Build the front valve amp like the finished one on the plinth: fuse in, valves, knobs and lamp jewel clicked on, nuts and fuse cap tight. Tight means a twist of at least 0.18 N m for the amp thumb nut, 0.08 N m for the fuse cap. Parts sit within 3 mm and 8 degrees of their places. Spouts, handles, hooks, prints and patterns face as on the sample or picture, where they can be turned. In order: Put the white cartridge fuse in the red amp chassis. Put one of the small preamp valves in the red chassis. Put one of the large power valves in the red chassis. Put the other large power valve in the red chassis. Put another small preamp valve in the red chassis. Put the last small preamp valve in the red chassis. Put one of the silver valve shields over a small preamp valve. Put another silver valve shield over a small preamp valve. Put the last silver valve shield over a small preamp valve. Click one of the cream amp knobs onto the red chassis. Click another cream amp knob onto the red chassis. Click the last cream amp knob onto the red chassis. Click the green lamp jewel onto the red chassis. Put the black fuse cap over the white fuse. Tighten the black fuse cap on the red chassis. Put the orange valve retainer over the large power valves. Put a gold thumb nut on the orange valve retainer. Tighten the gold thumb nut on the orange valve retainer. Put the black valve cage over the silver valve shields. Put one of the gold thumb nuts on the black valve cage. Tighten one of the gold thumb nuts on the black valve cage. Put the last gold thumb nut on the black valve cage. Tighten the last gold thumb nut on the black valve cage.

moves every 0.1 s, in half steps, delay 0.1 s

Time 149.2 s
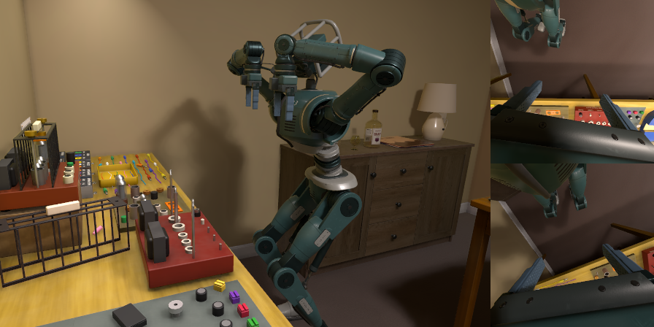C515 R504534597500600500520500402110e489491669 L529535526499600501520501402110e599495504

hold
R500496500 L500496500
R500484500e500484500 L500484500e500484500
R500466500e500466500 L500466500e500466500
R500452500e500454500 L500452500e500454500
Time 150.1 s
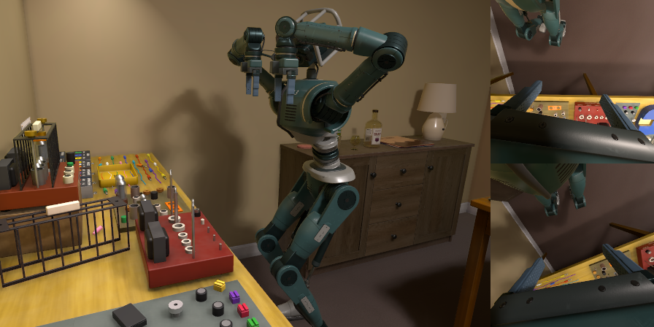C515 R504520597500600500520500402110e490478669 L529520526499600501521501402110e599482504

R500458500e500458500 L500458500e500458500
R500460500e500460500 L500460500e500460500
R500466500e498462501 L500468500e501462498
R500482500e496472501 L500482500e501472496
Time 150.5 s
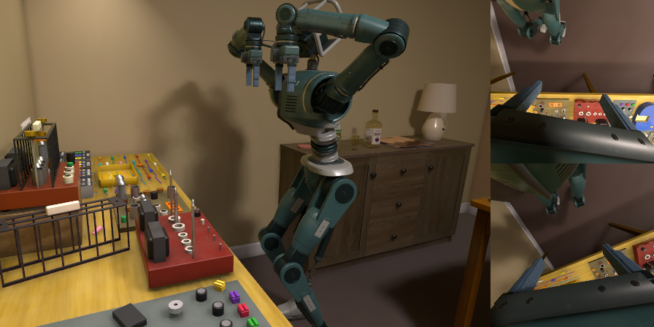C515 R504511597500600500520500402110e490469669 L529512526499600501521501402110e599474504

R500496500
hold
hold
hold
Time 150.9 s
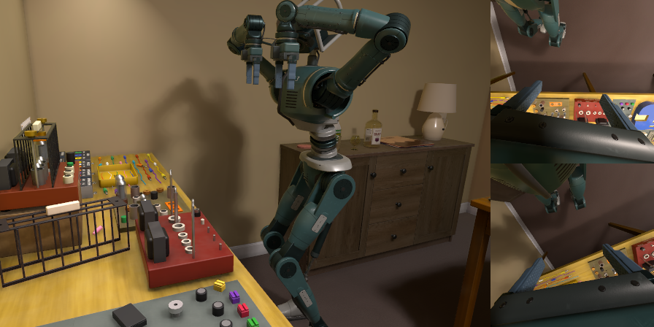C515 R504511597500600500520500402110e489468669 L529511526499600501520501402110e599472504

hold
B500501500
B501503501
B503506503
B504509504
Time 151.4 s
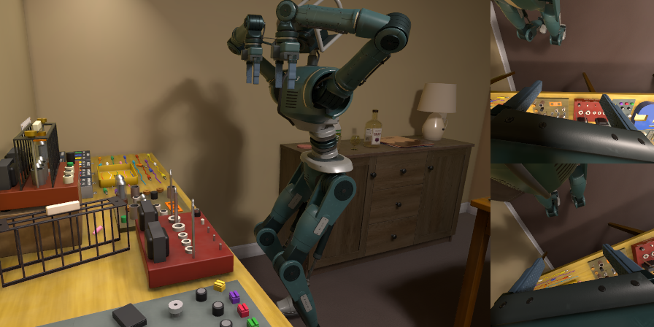C515 R504511595500600499520500402110e489468667 L530511524499600500521501402110e599472503

B505512505
B506514506
B507517507
B508519509
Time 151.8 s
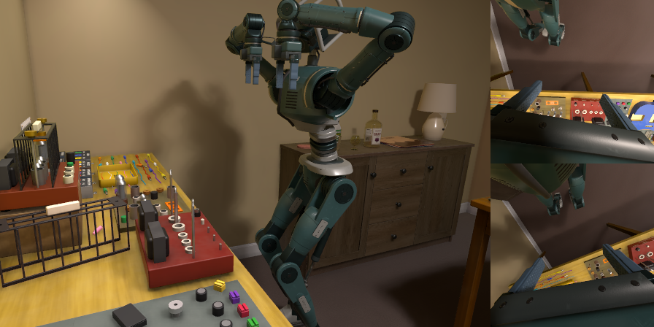C515 R504511588500600499522500402110e487468659 L530511518499600500523501403110e600472497

B509522510
B510524511
B511527511
B512529512
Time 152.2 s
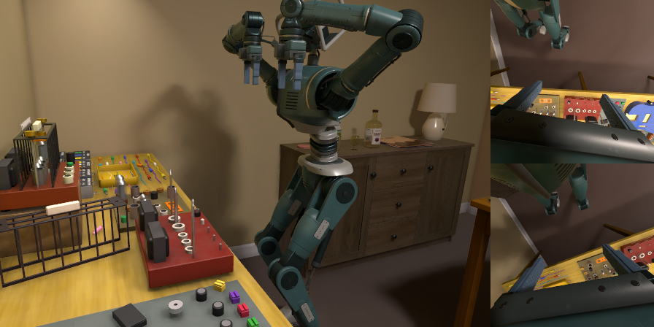C515 R503511575500600500525500403110e484468646 L531511506499600500526501403110e602472487

B513531513
B514533514
B514535515
B515536516
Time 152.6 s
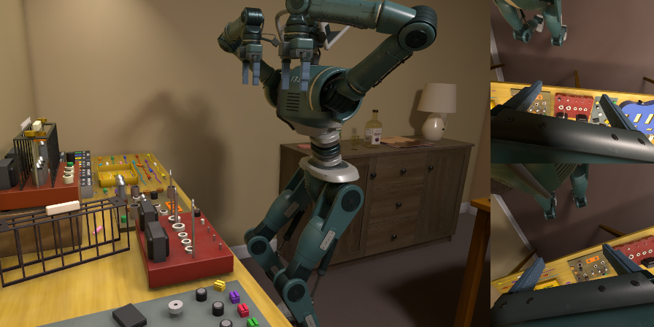C515 R502511558500600500529500404110e480468628 L533511489499600500529501404110e605472474

B515537516
B516539517
B516540517
B516540518
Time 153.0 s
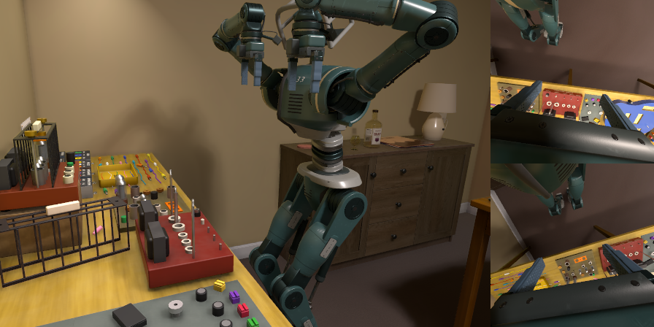C515 R502511537500600500534500406110e477468606 L537511470499600500534501406110e609472458

B517541518
B517542518
B517542518
B517541518
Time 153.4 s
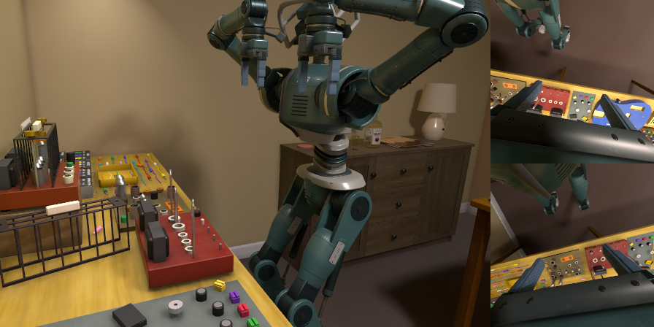C515 R503511515500600500539500408110e475468583 L542511450499600500539501408110e615472442

B517541518
B517541517
B516541517
B516540517
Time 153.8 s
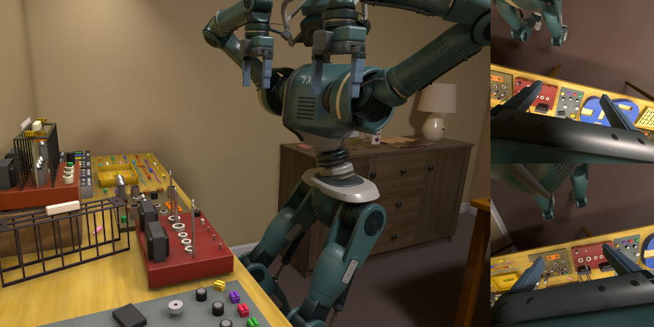C515 R506511493500600500543500410110e474468559 L547511430499600500544501410110e621472426

B516539517
B516537516
B515536516
B514535515
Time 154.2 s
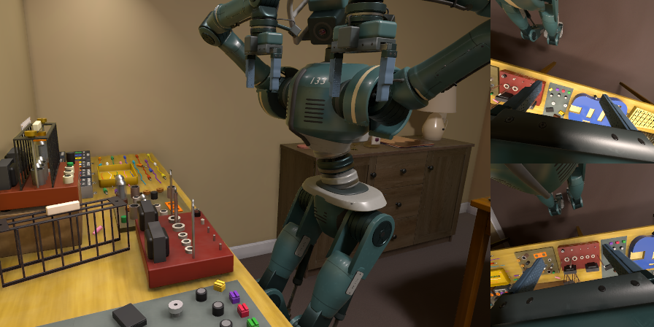C515 R509511473500600500548500412110e474468537 L553511412499600500548501412110e627472411

B513534515
B513532514
B512529513
B512527511
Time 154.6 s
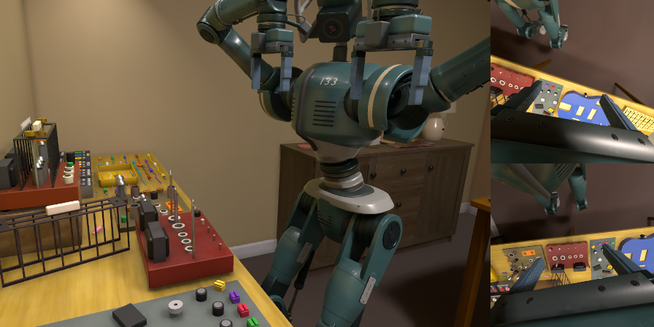C515 R513511456500600500551500414110e475468519 L560511397499600500552501414110e633472399

B510525510
B509523510
B508520509
B508517508
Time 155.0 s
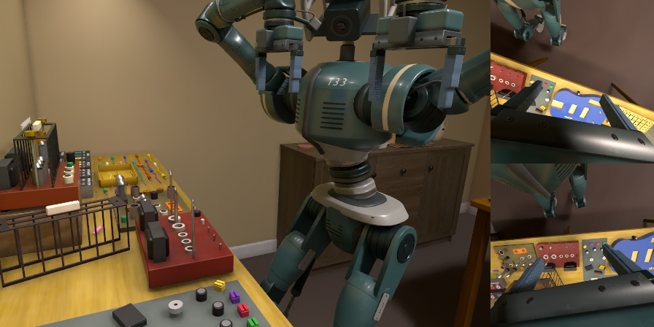C515 R516511444500600500554500416110e476468506 L565511386499600500554501416110e638472391

B507515506
B505513505
B504510504
B503507503
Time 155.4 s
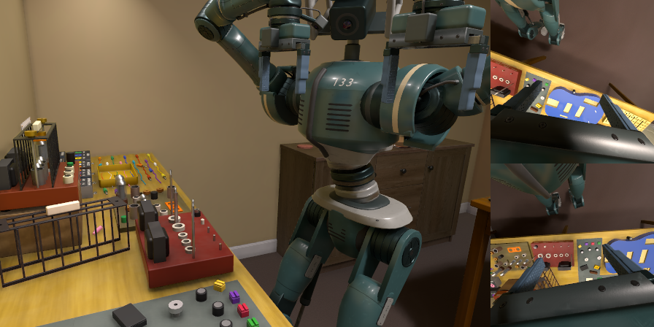C515 R518511437500600500555500416110e477468498 L567511380499600500555501417110e640472386

B502504502
hold
hold
hold
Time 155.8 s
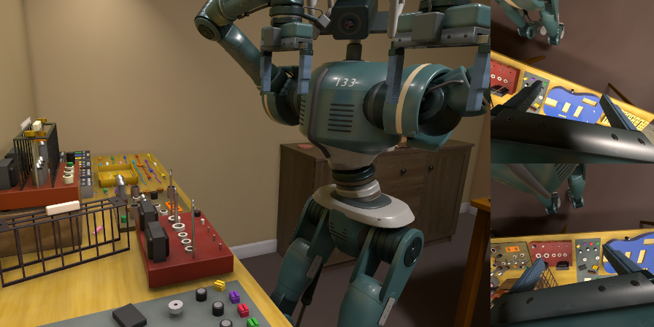C515 R518511436500600500555500417110e477468497 L568511379499600500556501417110e641472385

hold
hold
R482508516500502500500
R462518536500504500500
R440528554500506500500
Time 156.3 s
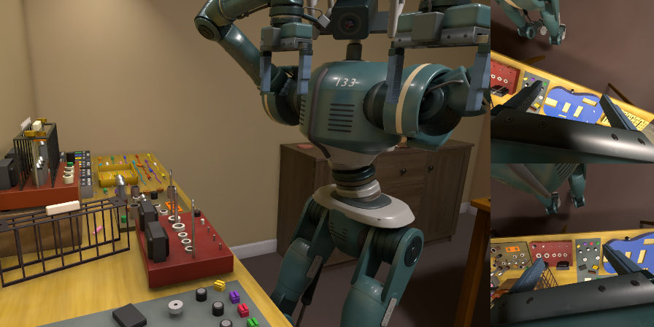C515 R516512438500600500554500416110e474469501 L568511379499600500556501417110e641472385

R427534564500508500500e454530579
R422538570500508500500e456534589
R422538572500508500500e463538591
R422538572502508499500e470542592
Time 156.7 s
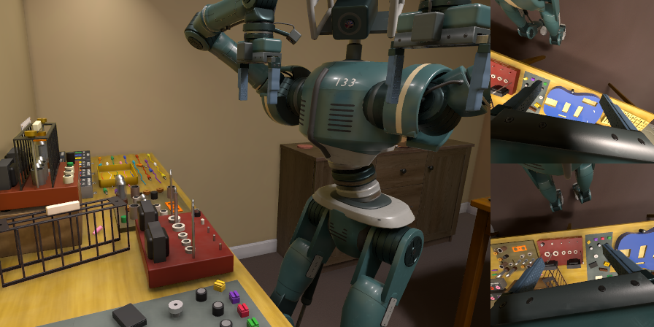C515 R501519451500600499550499413110e465477519 L568511379499600500556501417110e641472385

R422536570501508502500
R422538570501508502500
R422536572500508500500
R422536572502508499500e500548589
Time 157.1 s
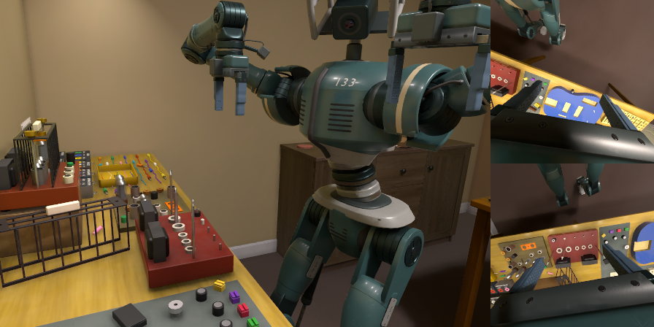C515 R485527466500600499545499411110e461487538 L568511379499600500556501417110e641472385

R421538572502508501500e507546585
R422538570501508502500e513548582
R422538570500508500500e517548576
R422538570502510499500e521542567
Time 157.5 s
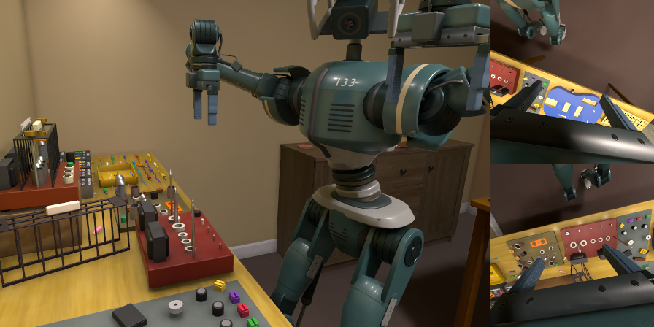C515 R468535481500600499540499408110e463497556 L568511379499600500556501417110e641472385

R422536570501510502500
R422536570501508502500
R422536570501508502500
R422536570500508500500
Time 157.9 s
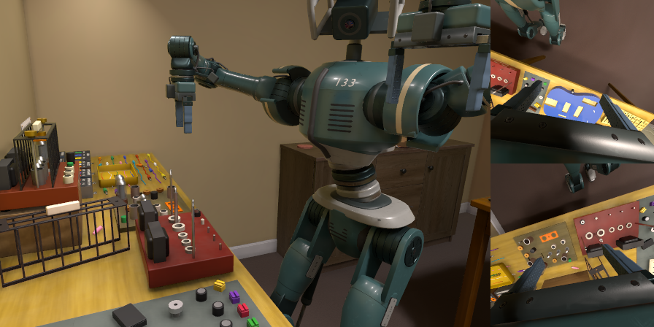C515 R452543496500600500534500406110e468506568 L568511379499600500556501417110e641472385

R425536567500508500500
R440530554502506501500
R457522539502504501500
R476510519501502502500
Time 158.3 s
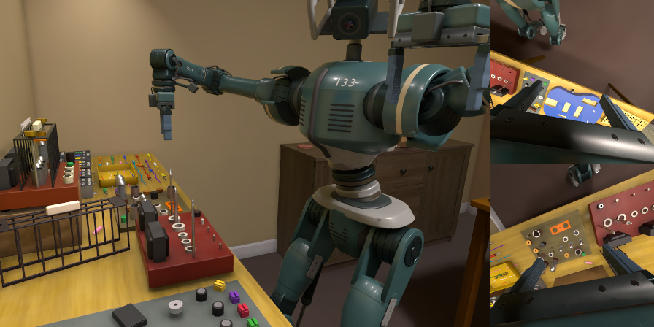C515 R438550509500600500529500404110e472510573 L568511380499600500556501417110e641472385

hold
hold
hold
hold
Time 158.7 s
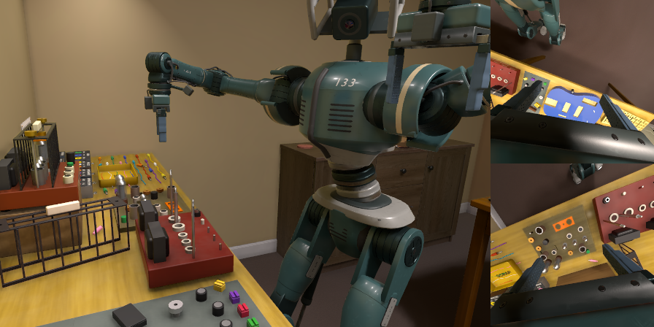C515 R436551511500600500528500404110e472510574 L568511379499600500556501417110e641472385

R500500500
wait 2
R500488506500502500460
R500482515500504500460
R496494530500508500460
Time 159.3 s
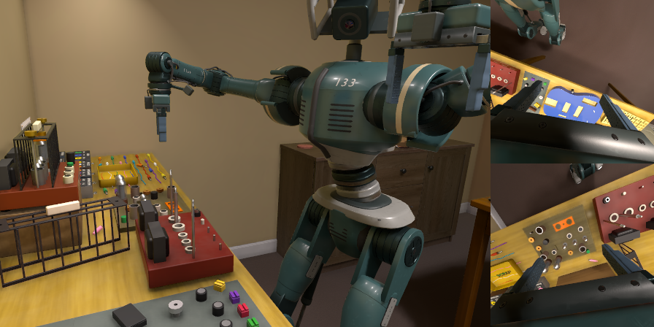C515 R436549511500600500528500404099e472510574 L568511379499600500556501417110e641472385

R493516548500512500460
R491540565499516498460
R490558576499518498460
R491568577500520500460
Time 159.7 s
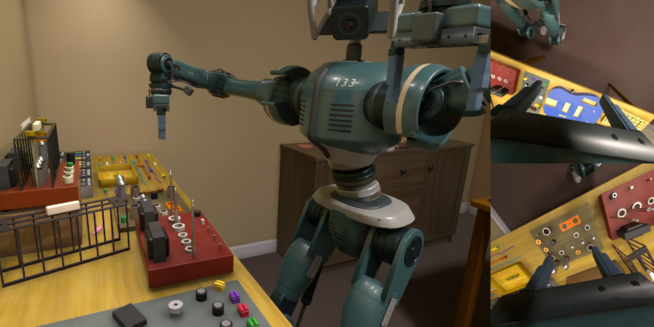C515 R435554522501600500518500402063e479515582 L568511379499600500556501417110e641472385

R490572576500520500460
R491574573500518500468
R491578571500516500500
R492580567501516502500
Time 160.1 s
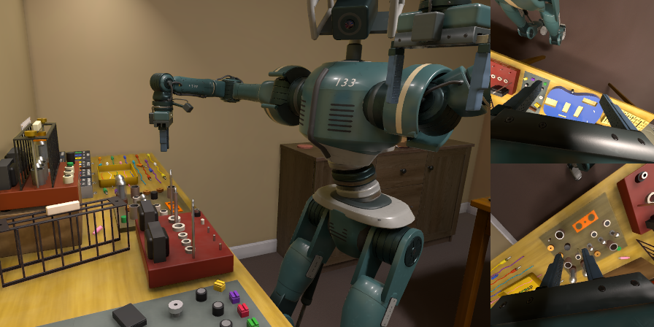C515 R433570538501600500505500400027e488518589 L568511379499600500556501417110e641472385

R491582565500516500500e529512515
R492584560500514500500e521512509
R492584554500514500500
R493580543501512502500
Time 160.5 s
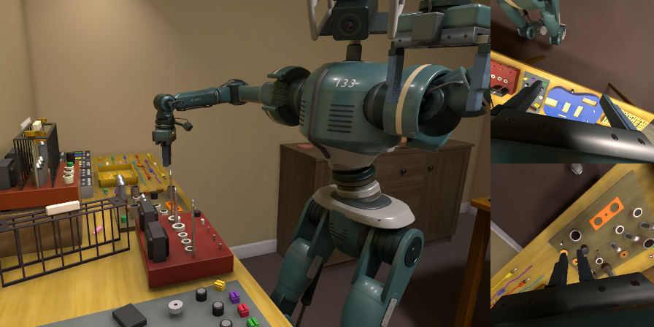C515 R431587551501600499494500400018e492520591 L568511379499600500556501417110e641472385

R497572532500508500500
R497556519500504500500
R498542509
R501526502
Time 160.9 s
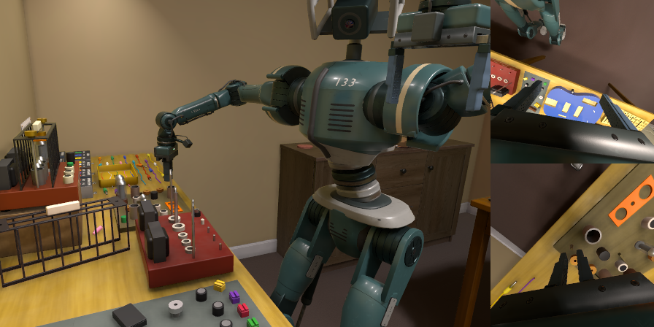C515 R430601557501600500488500401018e491520590 L568511379499600500556501417110e641472385

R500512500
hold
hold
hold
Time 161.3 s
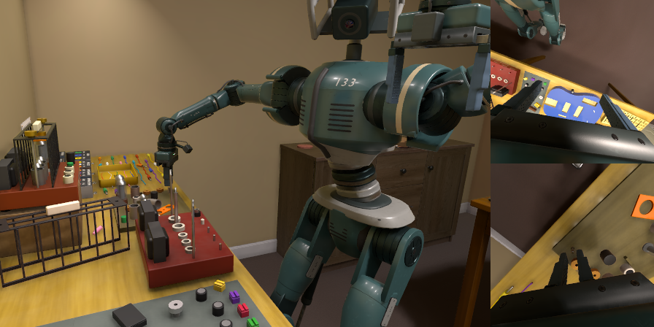C515 R430604557501600500488500401018e490520590 L568511379499600500556501417110e641472385

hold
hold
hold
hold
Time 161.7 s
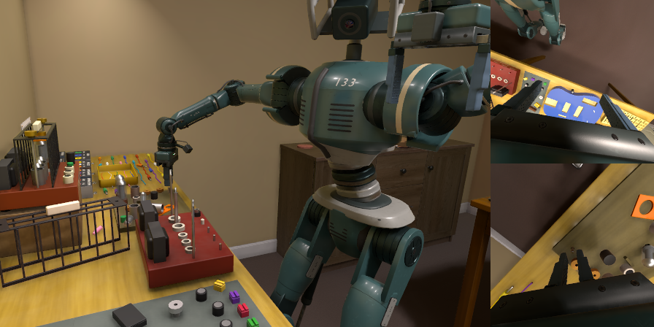C515 R430604557501600500488500401018e490520590 L568511379499600500556501417110e641472385

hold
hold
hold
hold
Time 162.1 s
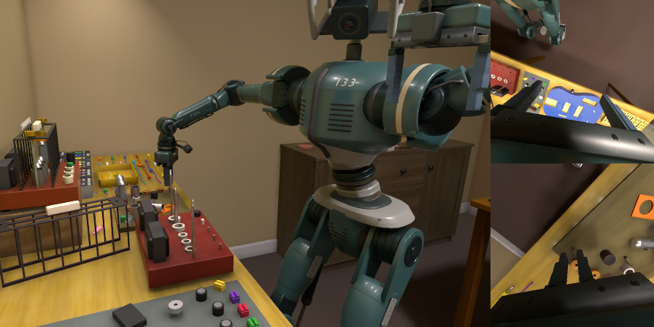C515 R430604557501600500488500401018e490520590 L568511379499600500556501417110e641472385

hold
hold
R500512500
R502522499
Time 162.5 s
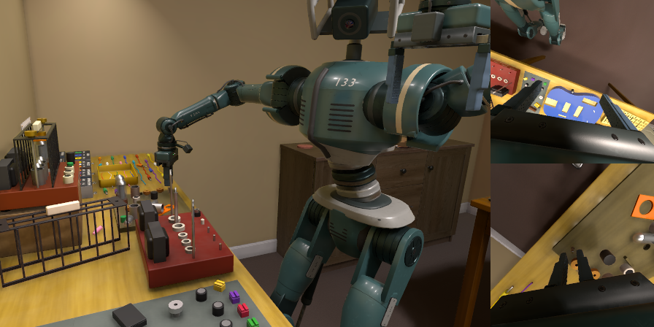C515 R430604557501600500488500401018e490520590 L568511379499600500556501417110e641472385

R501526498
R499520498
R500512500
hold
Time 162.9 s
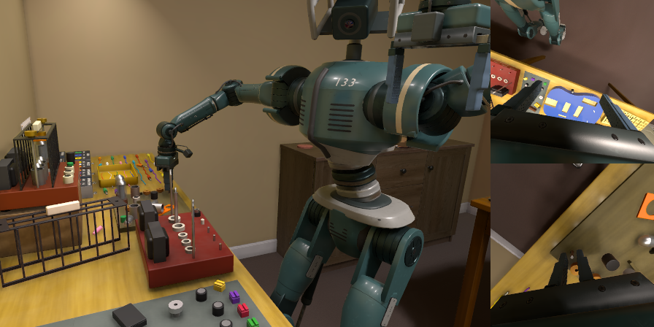C515 R430608557501600500488500401018e488520589 L568511379499600500556501417110e641472385

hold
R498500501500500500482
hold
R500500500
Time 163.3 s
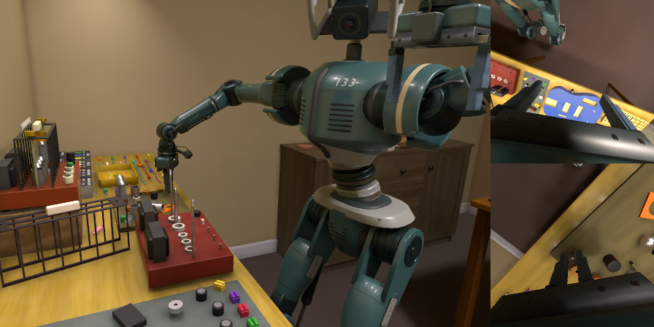C515 R430609557501600500488500401007e488520589 L568511379499600500556501417110e641472385

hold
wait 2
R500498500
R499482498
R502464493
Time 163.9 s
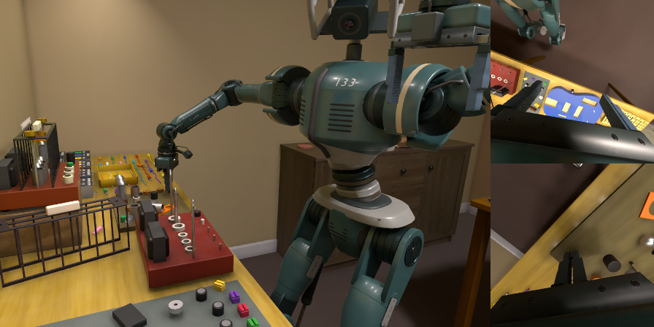C515 R430608557501600500488500401005e489520589 L568511379499600500556501417110e641472385

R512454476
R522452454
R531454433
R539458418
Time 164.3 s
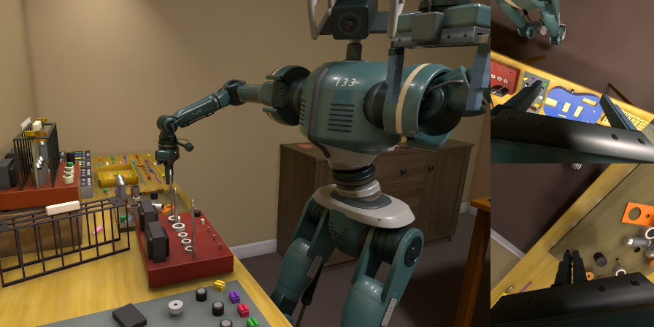C515 R433599551500600500488500401005e491519590 L568511379499600500556501417110e641472385

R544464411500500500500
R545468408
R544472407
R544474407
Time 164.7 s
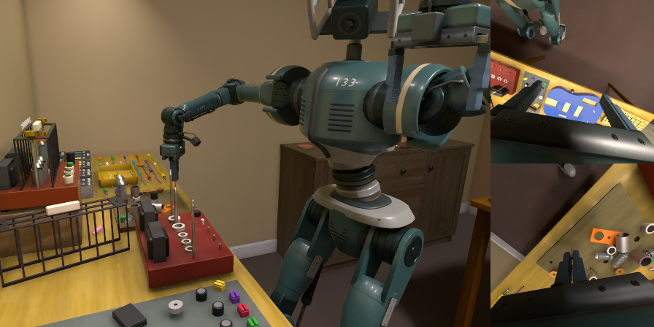C515 R442591532500600500488500401005e486519587 L568511379499600500556501417110e641472385

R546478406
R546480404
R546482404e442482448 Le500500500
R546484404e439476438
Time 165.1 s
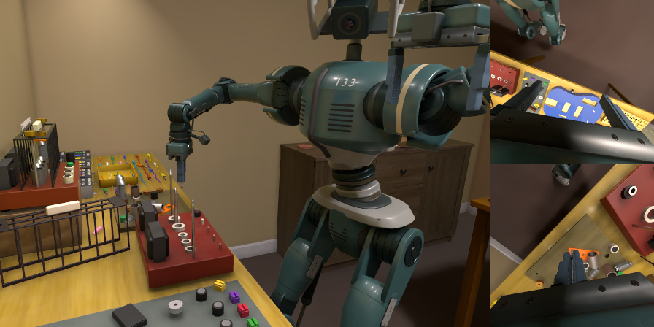C515 R452587512500600500488500401005e476517579 L568511379499600500556501417110e641472385

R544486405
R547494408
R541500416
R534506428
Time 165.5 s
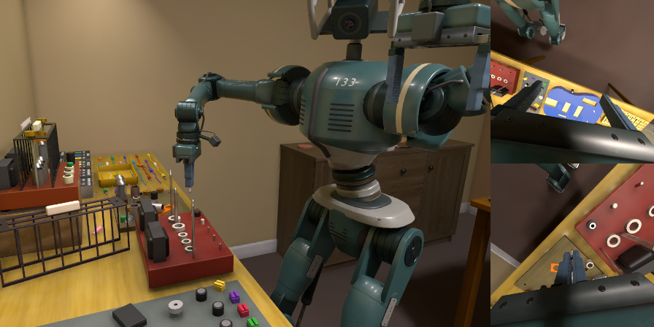C515 R461584492500600500488500401005e464513563 L568511379499600500556501417110e641472385

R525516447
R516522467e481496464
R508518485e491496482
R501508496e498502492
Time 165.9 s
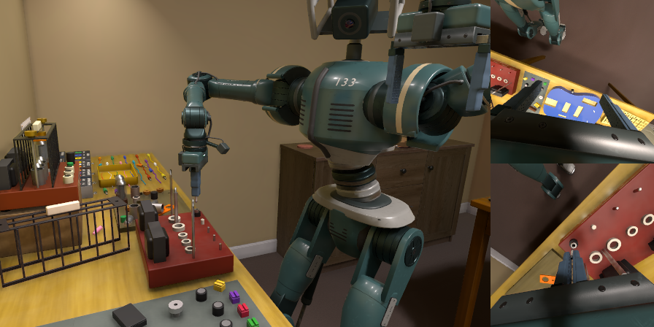C515 R466588483500600500488500401005e459513554 L568511379499600500556501417110e641472385

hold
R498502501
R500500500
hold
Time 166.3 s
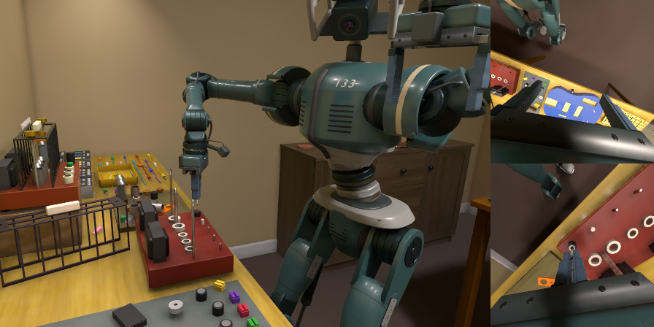C515 R466588482500600500488500401005e459513554 L568511379499600500556501417110e641472385

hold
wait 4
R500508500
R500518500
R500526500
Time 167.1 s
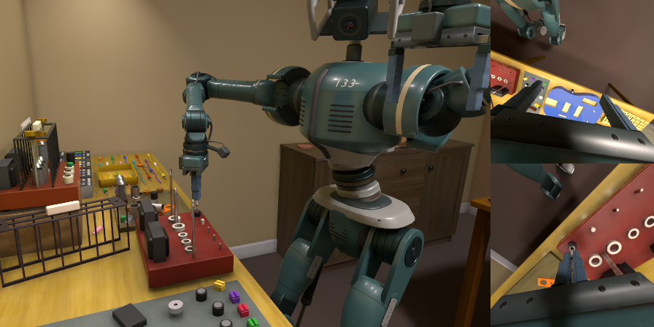C515 R466590482500600500488500401005e459514554 L568511379499600500556501417110e641472385

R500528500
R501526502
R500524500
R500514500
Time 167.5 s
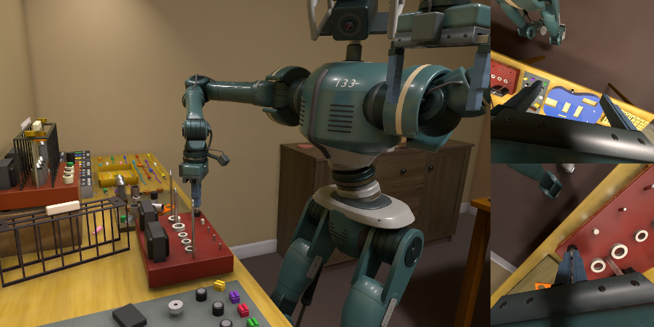C515 R466596483501600500488500401005e459516553 L568511379499600500556501417110e641472385

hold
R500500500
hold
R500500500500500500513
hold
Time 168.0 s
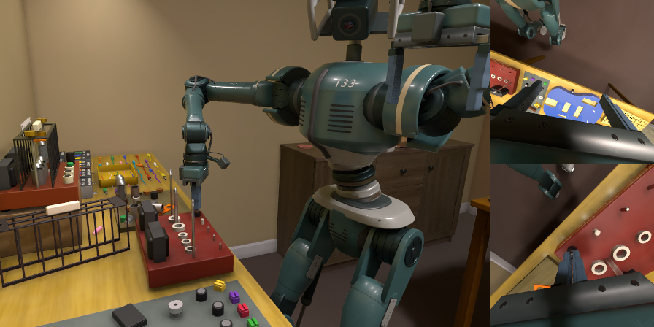C515 R466596483500600500488500401006e459517552 L568511379499600500556501417110e641472385

hold
hold
R500498500
R499482502
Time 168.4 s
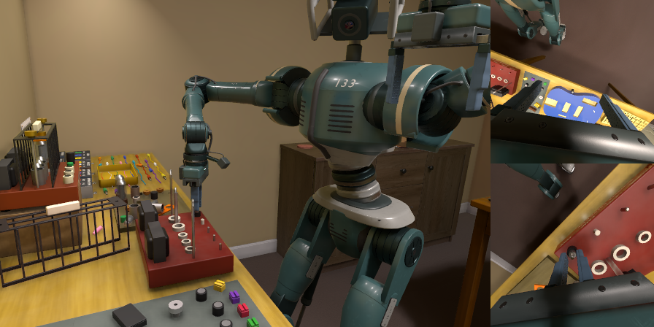C515 R466596483500600500488500401018e459516552 L568511379499600500556501417110e641472385

R496462507500502500512
R484448525500508500500
R469444546500516500500
R451448562500522500500
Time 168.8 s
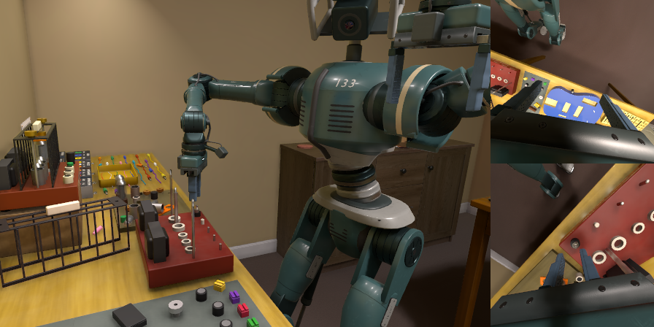C515 R462587488500600500483500402030e462514560 L568511379499600500556501417110e641472385

R436456568500526500500e541490563
R423464567502526499500
R416472563502526499500
R410480556500526500500
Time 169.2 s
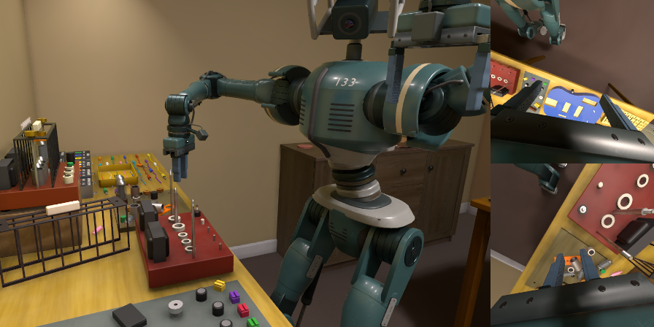C515 R447579501501600500465500406030e470513571 L568511379499600500556501417110e641472385

R406484549501524502500
R402490544502522501500
R405496537500522500500
R413504531500518500500
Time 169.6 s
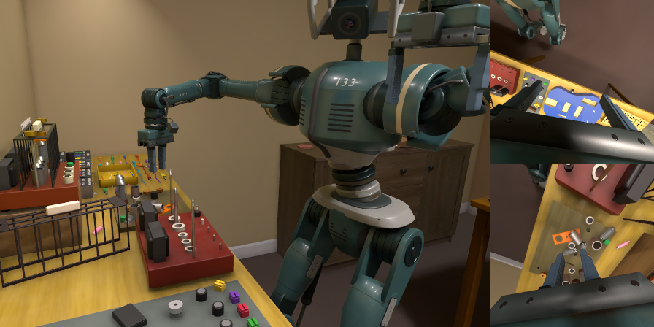C515 R427576511501600500449500414030e470513571 L568511379499600500556501417110e641472385

R425514523501514502500
R448524515501510502500
R471528506501506502500
R488522503
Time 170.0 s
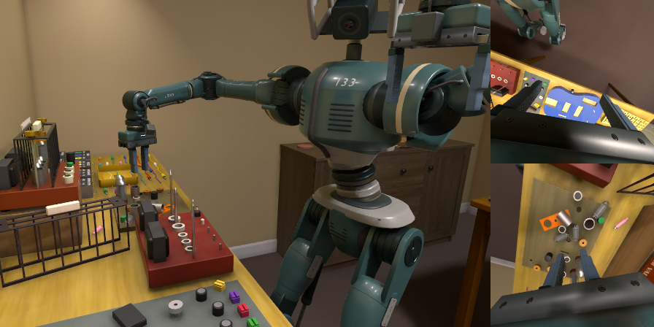C515 R416580515501600500443500418030e467514567 L568511379499600500556501417110e641472385

R496510501
R502504499
R502502499
hold
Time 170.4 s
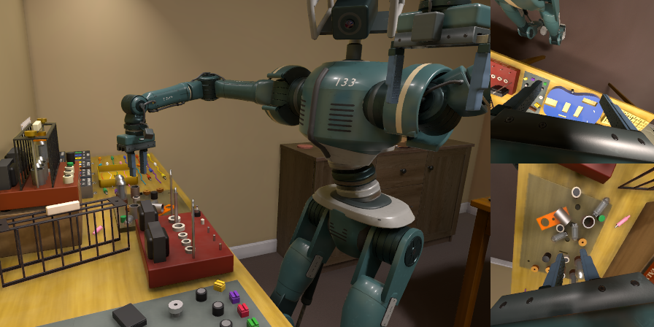C515 R416582515500600500443500418030e466514567 L568511379499600500556501417110e641472385

hold
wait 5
R502492501496508495500
R503486503493516491500
R505490505490526488500e503494503
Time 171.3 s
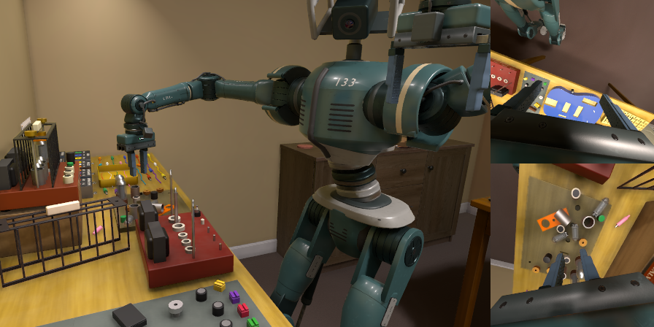C515 R416580515503600498438500421030e467514568 L568511379499600500556501417110e641472385

R507500504487532485500
R508506506486534485500
R508512506484532486500
R508512506482534486500
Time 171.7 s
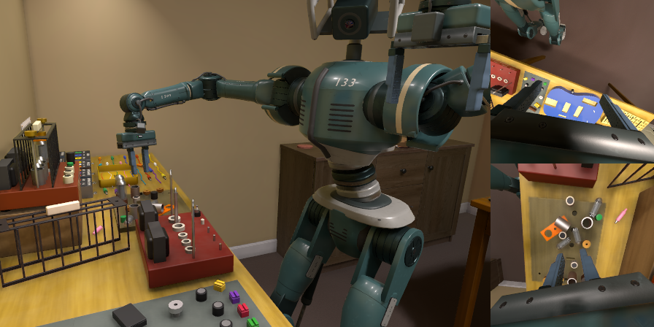C515 R418581516512598486422500438030e468514570 L568511379499600500556501417110e641472385

R506512507482534488500
R507514509482534488500
R508516506481532491500
R508516506481534491500
